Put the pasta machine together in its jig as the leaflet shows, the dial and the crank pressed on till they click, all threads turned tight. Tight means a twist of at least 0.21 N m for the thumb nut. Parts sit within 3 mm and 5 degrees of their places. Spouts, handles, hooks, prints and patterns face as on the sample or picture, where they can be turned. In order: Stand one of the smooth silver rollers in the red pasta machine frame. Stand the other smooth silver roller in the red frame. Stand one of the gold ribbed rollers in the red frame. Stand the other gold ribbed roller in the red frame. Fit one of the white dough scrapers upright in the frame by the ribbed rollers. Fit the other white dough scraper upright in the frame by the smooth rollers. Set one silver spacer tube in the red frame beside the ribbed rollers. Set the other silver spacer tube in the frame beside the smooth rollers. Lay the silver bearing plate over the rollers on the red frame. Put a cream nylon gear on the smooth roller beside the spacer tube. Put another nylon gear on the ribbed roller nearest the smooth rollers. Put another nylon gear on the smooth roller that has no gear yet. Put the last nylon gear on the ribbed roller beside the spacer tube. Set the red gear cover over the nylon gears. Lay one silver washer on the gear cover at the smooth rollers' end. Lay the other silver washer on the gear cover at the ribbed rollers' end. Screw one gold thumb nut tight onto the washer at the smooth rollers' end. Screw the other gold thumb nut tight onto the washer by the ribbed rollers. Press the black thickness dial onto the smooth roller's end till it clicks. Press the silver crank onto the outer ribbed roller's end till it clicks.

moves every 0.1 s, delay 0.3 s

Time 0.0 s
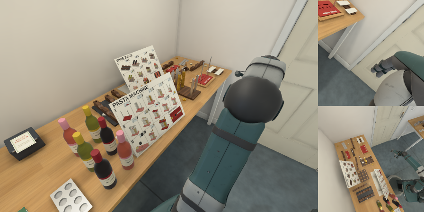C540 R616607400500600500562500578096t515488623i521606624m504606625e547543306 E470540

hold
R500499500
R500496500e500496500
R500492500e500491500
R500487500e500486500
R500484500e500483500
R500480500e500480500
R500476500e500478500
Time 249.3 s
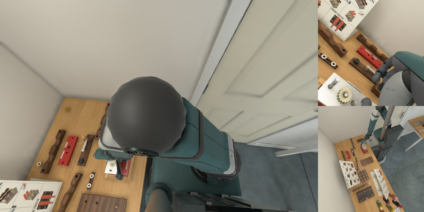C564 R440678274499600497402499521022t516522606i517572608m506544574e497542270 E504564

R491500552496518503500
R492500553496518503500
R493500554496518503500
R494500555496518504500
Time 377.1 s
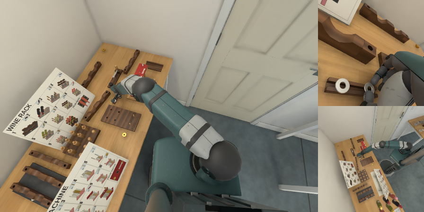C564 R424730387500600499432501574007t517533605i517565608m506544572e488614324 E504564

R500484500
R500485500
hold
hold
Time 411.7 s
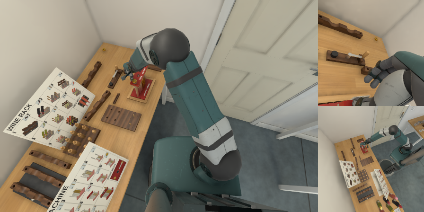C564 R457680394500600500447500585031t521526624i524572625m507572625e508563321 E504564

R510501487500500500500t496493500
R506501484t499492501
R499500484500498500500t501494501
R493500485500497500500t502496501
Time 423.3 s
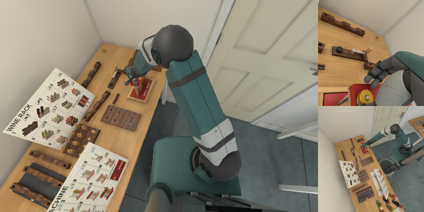C564 R459681385500600500445500583038t515519625i524572625m507572625e508560318 E504564

R497500516500501500500t500502499
R503500518500502500500t498502499
R508500517500503500500t496503499
R514500513500503500500t493502500
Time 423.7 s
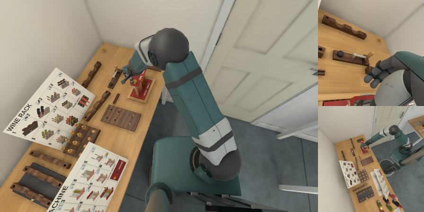C564 R455682390500600500444500583037t520520625i524572625m507572625e507563320 E504564

R517501507500503500500t491499500
R516501499t492496500
R513500492500501500500t495496500
R508499487t500497501
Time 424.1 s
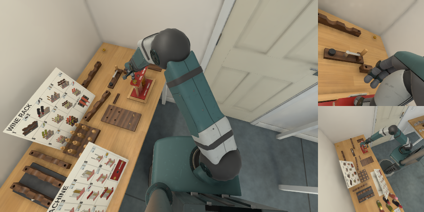C564 R460682395500600500448500586032t516525624i524572625m507572625e509564321 E504564

R504500484500499500500
R500500481500498500500t503499501
R497500480500498500500t504499500
R497499487500498500500t505500500
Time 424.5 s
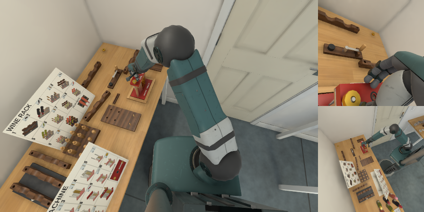C564 R463681390500600500448500586036t512521624i524572625m507572625e510561320 E504564

R499500495
Rt500501500
hold
R500500500i499499500
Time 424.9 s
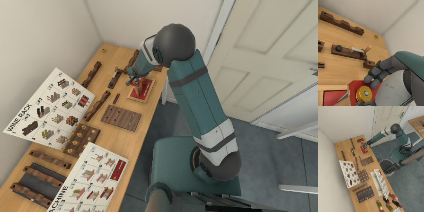C564 R463681385500600500446500584037t516521624i524572625m507572625e510559318 E504564

R500501499501497499500t500505500i499497500m500498500
R500502498502494497500t499500500i500499500m500501500
R500502498504492495500t500505499i500497500m500498500
R500502498505490495500t500499500i500501500m500499500
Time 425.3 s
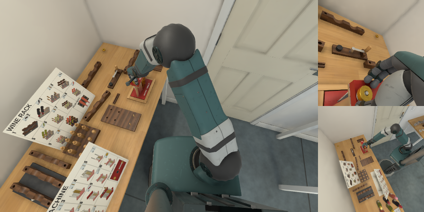C564 R463682385501600501445500584034t516523624i524571625m507572625e510559318 E504564

R499502497506488494500t500499500
R499501497507486493500
R499501498507485492500
R499502498507486492500
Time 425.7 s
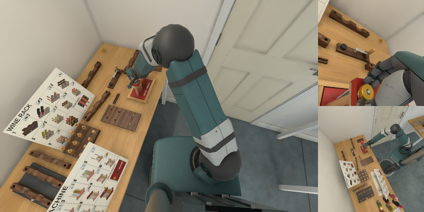C564 R463682385508599508434499575032t515524624i523570625m506571625e509559318 E504564

R499502498506489494500i501501500
R500502497504492496500
R500502498
hold
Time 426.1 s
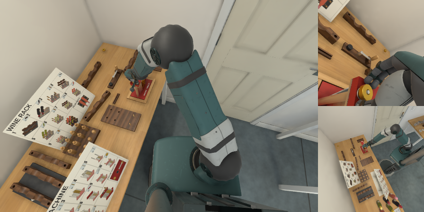C564 R462682385515597520421499562033t515523624i523571625m506571625e508559317 E504564

hold
Rt500504500i500496500m500496500
hold
Rt500504500m500496500
Rt500499500i500496500m500496500
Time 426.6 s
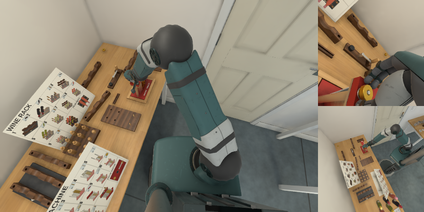C564 R462682384515596523419499559031t515524624i524571625m506570625e508558317 E504564

Ri500496500m500496500
Ri500496500m500496500
Ri500495500m500495500
Ri500495500m500501500
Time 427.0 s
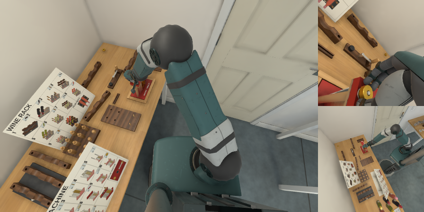C564 R462682384515596523419499559026t515525624i523567625m506564625e508558317 E504564

Ri500495500
Ri500494500
Ri500496500
Rt501512498i500494498m500494498
Rt502524493i499488495m499489495
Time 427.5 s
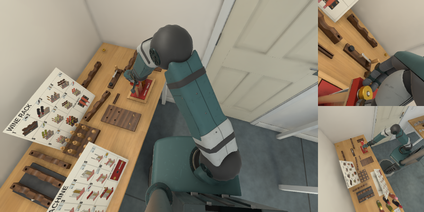C564 R462682384515596523419499559025t515524624i523564626m506564625e508558317 E504564

Rt503532488i498484493m499485493
R502503500499501500500m499487494
R501503500497504502500i497482494m500487495
R501502501494508504500
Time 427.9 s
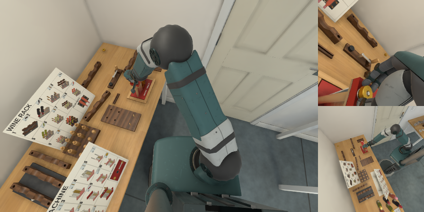C564 R462682384515596523419499559019t515528624i524562625m506561624e508558317 E504564

R502502501492512506500
R502502501491515507500
R502502501491516508500
R502502501492516509500t507530488i496484493m498486494
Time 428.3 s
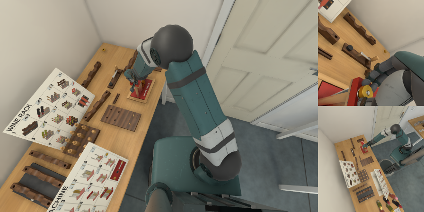C564 R462682384512598515426499567018t514528624i525561626m507561624e508559317 E504564

R502502501492516509500
R503502501493517509500
R503502501493517510500
R502502500494516510500
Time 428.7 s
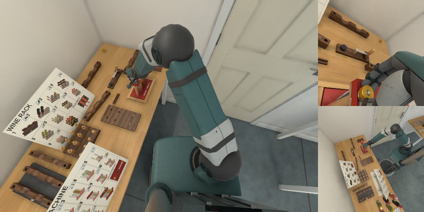C564 R462682384502600503442499582018t512529624i524561625m506561624e509559318 E504564

R502502500495516510500
R502502500496514510500
R501502500497511508500t509529489i497482493
R501502499498507505500
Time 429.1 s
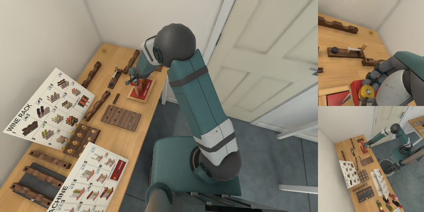C564 R462682385488599496462499592017t513529623i524562625m505561624e510559318 E504564

R500502499
hold
hold
Rt504515496i498491497m500493498
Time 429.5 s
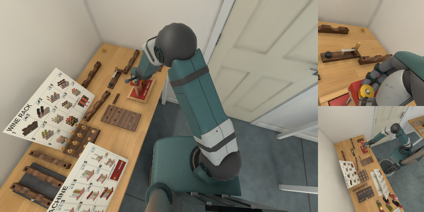C564 R463682385480598495472499596017t514529624i525562626m505561624e510559318 E504564

Rt500499500i500499500m500499500
Rt500498500i500502500m500502500
Rt500496500i500504500m500504500
Rt501495500i500509499m500507500
Rt502495500i499507499m501509501
Rt502498501i499504500m501509502
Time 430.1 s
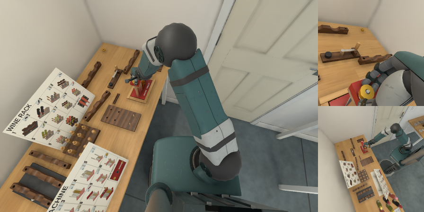C564 R463682384480598495472499596023t513526624i525564626m505563624e510559318 E504564

Rt501500500m501508502
Rt500501500m501507502
Rt500501500i500499500
hold
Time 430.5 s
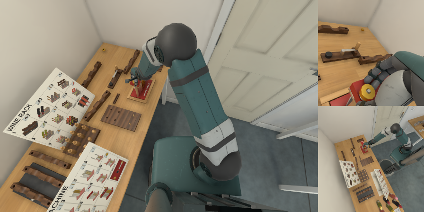C564 R463682384480598495472499596034t515522624i524571625m506571624e510559319 E504564

Rm500504502
hold
R499501500500499499500
R499501500501496496500
R499501501502491494500m500503502
R498501501503488491500
R498501500504485490500
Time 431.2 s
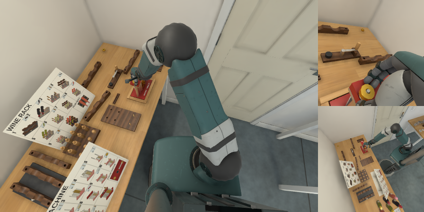C564 R463682384482598495470499595033t515523624i524570625m507572625e510559319 E504564

R497501499505484490500m500502501
R497501499506484490500
R497501499506484490500
R498501498506484491500m500500501
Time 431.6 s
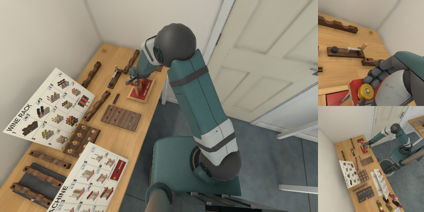C564 R463682385496600499452499588034t515523624i524570625m507573626e510559318 E504564

R498501498507484491500
R498501498507484492500m500499500
R499502497508485492500m500497498
R499502497507487493500
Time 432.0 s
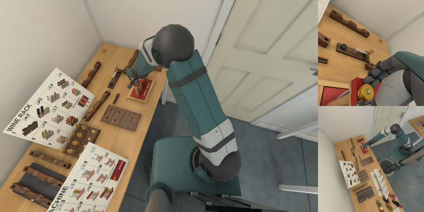C564 R463682385508599509433499574034t515523624i524570625m507573627e509559317 E504564

R500502497505490494500
R500502499503494496500i501500500
R500503499501497498500
hold
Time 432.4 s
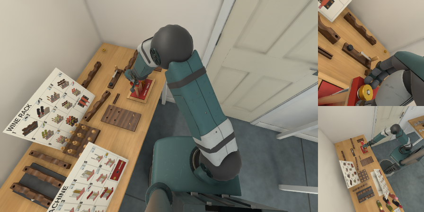C564 R462682384515597521420499561033t515523624i523570625m507571625e508559317 E504564

hold
hold
hold
Rt500505500i501496500m500495500
Ri500496500
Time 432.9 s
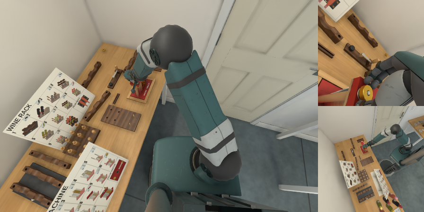C564 R462682384516596523419499558032t515523624i523570625m507571625e508559317 E504564

Rt500505500m500495500
Rt500499500i500496500m500495500
Ri500496500m500495500
Ri500496500m500495500
R502503500i500495500m500501500
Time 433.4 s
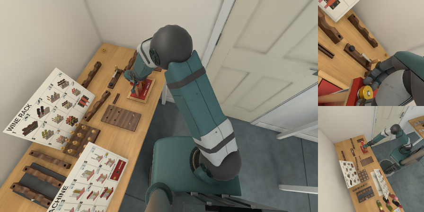C564 R462682384516596523419499558026t515525625i523568625m507564625e508559317 E504564

Ri500495500
Ri500494500
Ri500494500
Ri500494500
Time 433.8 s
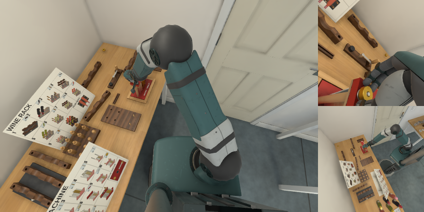C564 R462682384516596523419499558025t515524625i523564626m507563626e508558317 E504564

Ri500492499
Rt501508499i500495498m500497499
Rt502520495i499489496m499491497
Rt503531489i497484493m499487494
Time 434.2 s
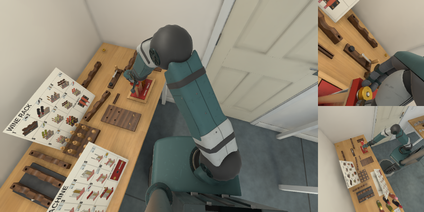C564 R462682384516596523419499558024t515523625i524561627m507564625e508558316 E504564

Rt503533488i497481493m499487494
R502503500498502500500t502532488i497481492m499486494
R502503500497505502500
R502503501494509504500
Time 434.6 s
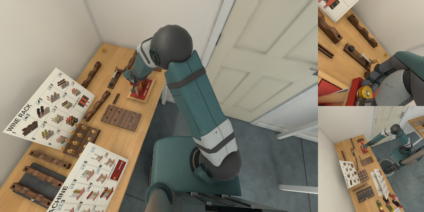C564 R462682384516596523419499558019t516527624i524561626m506561624e508558317 E504564

R502503501492512506500i496482493
R502503502492514507500
R503502501492516508500
R503502501492517509500
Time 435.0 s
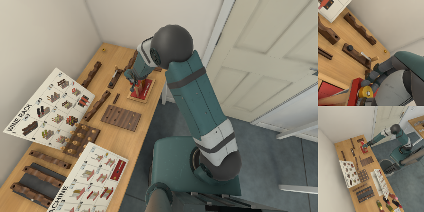C564 R462682384512598515426499567018t514527624i525559625m506561625e508559317 E504564

R503502501492517509500
R503502501493517510500t507531488m500485493
R504502501493517510500
R504502500494517510500t510531488
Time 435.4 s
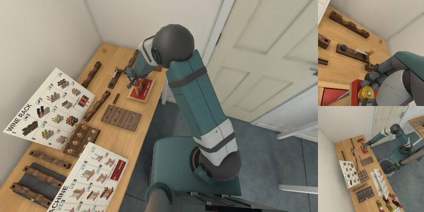C564 R462682384502600503442499582017t511528624i525558625m506562625e509559318 E504564

R503502500495516510500
R503502500496514509500
R502502500496511508500t511530489i494483493m499483493
R501502500497508505500
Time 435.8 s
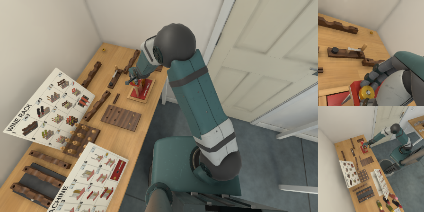C564 R462682384488599496462499592016t510529623i526558626m507563625e510559318 E504564

Rt512530489i495482492
R501502499
hold
Rt512530488
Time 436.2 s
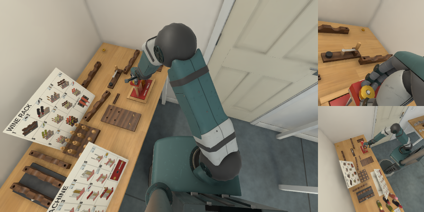C564 R462682385481598494472500596017t511529624i524559626m507562625e510559318 E504564

Rt506516496i497490497m499491497
Rt499500500i499500500m500499500
Rt499498500i500502500m500502500
Rt500496500i500504500m500504500
Rt502493500i501512499m500508500
Rt503494500i500512498m500509500
Rt503499500i498507499m499509501
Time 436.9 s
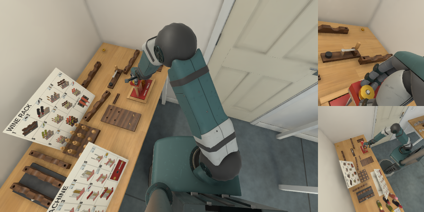C564 R463682384480598494472500596021t511527624i526561626m507564625e510559318 E504564

Ri498501500m499507501
Rm499506502
Ri499498500
Rm500504502
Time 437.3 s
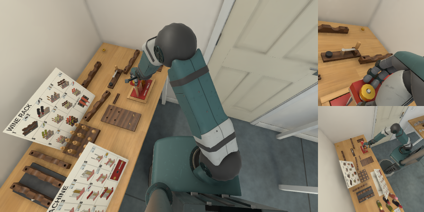C564 R463682384480598494472500596035t514522624i525572625m506572624e510559319 E504564

hold
Rm500503502
R499502500500499499500
R499502500501495497500m500503502
R499502500502491494500
R498501500503488492500
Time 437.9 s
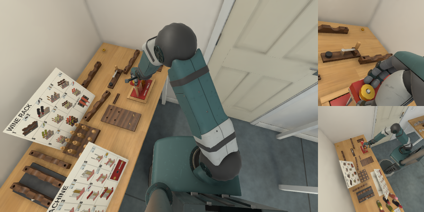C564 R463682384480598494472500596034t514523624i524570625m506573625e510559319 E504564

R498501500504486490500
R498501500505484490500m501503502
R497501499506484490500
R497501498506484491500m501501501
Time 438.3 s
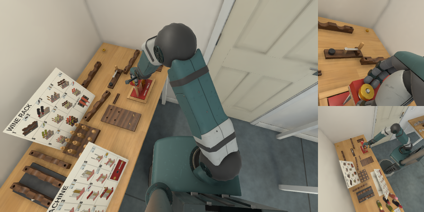C564 R463682385490599496459499591034t514523624i524570625m506573626e510559318 E504564

R497501498506484491500
R498501498507484491500
R498501498507484491500m500500499
R499501497508485492500m499498499
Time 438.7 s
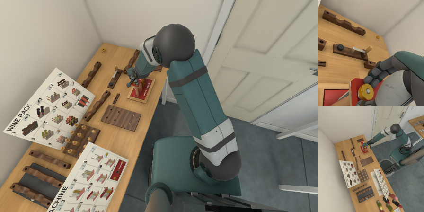C564 R463682384504600504440499580034t514523624i524570625m507574627e509559318 E504564

R499502497507487493500m499496499
R499502498505490495500
R499502499503494496500i501500501
hold
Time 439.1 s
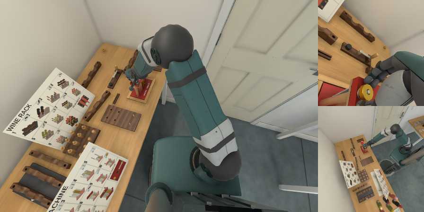C564 R462682384513598517424499565034t514523624i523570625m506573626e508559317 E504564

R501502499500499499500
R501503499
Ri501502500
Rt501503501i500494500m500494500
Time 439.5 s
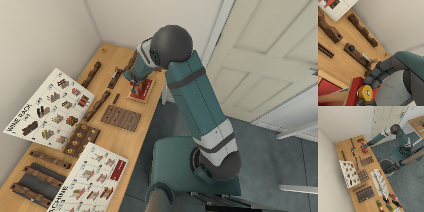C564 R462682384516596523419500558032t514523624i523569625m506571626e508558317 E504564

Ri500495500
Rt500504501i500495500m500494500
Rt500501500i500493500m500494500
Rm500494500
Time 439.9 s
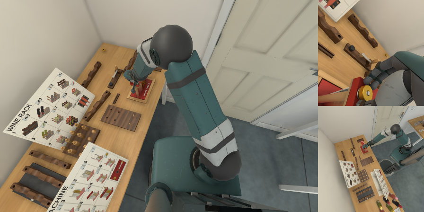C564 R462682384516596523419499558027t515525625i523567626m506566626e508558317 E504564

Ri500493499m500497499
Ri500492499m500500499
Ri500495499
Rt502515497i499494498m500492498
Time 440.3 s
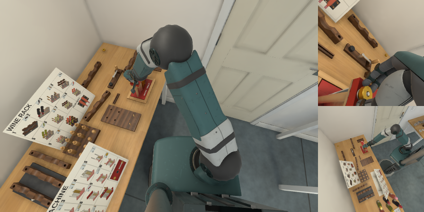C564 R462682384516596523419499558023t514524625i523562626m506562626e508558316 E504564

Rt503527492i498488495m500486495
Rt504535487i497483493m499483492
Rt504533487
R502503500498502501500
R502503500497505502500
R503502501494509504500
